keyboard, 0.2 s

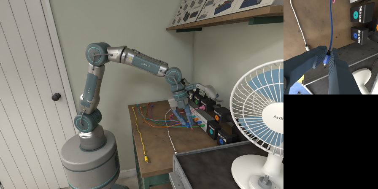R 206 411 656, 29 95 -15, 88 -32 -34, 11. Base. Camera 568, -3 35 94, 100 7 0

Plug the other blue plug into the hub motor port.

> d8 r14 s1 q15 j2 x2
